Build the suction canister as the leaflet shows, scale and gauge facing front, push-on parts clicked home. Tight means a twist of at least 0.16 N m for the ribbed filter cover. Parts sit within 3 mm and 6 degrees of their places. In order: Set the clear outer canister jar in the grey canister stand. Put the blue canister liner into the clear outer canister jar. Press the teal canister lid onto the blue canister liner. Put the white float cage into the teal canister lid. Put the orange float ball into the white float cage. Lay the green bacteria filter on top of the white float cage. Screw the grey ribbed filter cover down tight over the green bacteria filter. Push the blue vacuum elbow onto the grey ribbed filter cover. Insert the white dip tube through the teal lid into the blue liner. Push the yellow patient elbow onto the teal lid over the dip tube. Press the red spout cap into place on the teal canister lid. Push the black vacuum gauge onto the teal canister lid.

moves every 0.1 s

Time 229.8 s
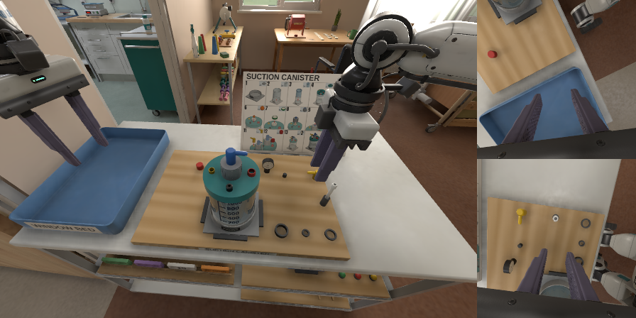C544 R549583321500600500493500400035e610518277 L418567322500600500461500408055e372520265 E503545

R541525503
R531518503
R520512502
R509506501
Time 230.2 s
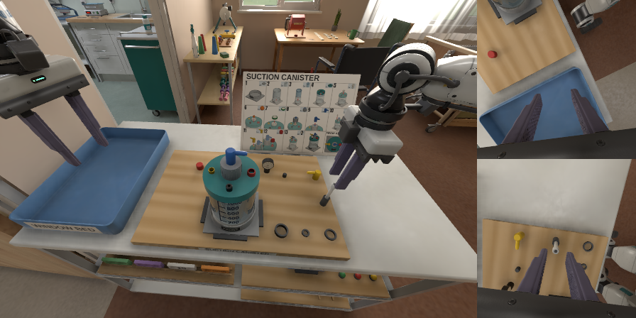C544 R563592322500600500493500400035e617524271 L418567322500600500461500408055e372520265 E503545

R503502500
R500500500
hold
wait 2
R499506501e499499501
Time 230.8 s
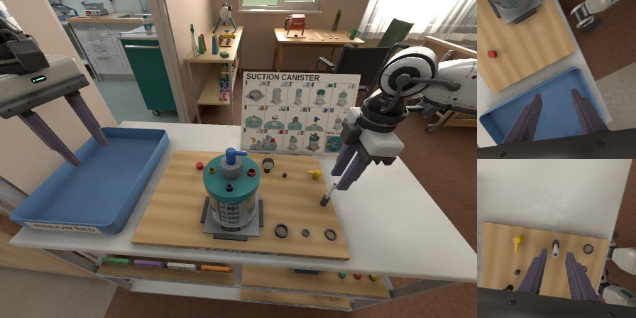C544 R563592322500600500493500400035e618524270 L418567322500600500461500408055e372520265 E503545

R498511502501499500500e498500502
R498513501
R499511500
R500507500
